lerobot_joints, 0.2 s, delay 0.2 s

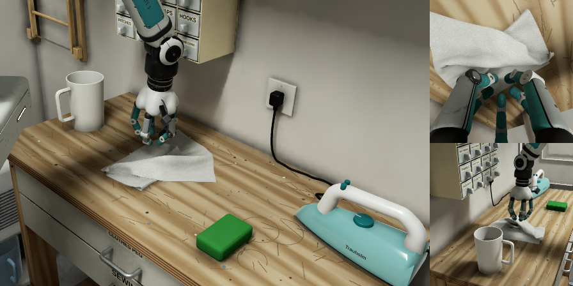R joints -48 46 102 17 32 -104, 390 432 83, -9 13 -99, -73 66 16, 30, tips 0 -23 146, 22 -7 146, 13 18 146, -13 18 146, -22 -7 146. Torso joints 847. Camera 412 -636 676, 11 86 -49, 99 -9 7
{"j1.pos": -48.4, "j2.pos": 45.8, "j3.pos": 101.7, "j4.pos": 17.5, "j5.pos": 31.6, "j6.pos": -104.2, "grip.pos": 19, "thumb_x.pos": 0.0, "thumb_y.pos": -23.1, "thumb_z.pos": 146.5, "index_x.pos": 21.8, "index_y.pos": -7.3, "index_z.pos": 146.4, "middle_x.pos": 13.4, "middle_y.pos": 18.2, "middle_z.pos": 146.2, "ring_x.pos": -13.5, "ring_y.pos": 18.3, "ring_z.pos": 146.2, "little_x.pos": -21.8, "little_y.pos": -7.3, "little_z.pos": 146.2, "t1.pos": 847.4}

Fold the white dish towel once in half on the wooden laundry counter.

{"j1.pos": -42.0, "j2.pos": 54.4, "j3.pos": 88.0, "j4.pos": 33.7, "j5.pos": 41.2, "j6.pos": -116.7, "grip.pos": 28, "thumb_x.pos": 0.0, "thumb_y.pos": -29.6, "thumb_z.pos": 146.4, "index_x.pos": 28.2, "index_y.pos": -9.5, "index_z.pos": 146.4, "middle_x.pos": 17.8, "middle_y.pos": 24.6, "middle_z.pos": 146.2, "ring_x.pos": -17.7, "ring_y.pos": 24.7, "ring_z.pos": 146.2, "little_x.pos": -28.2, "little_y.pos": -9.5, "little_z.pos": 146.2, "t1.pos": 847.4}
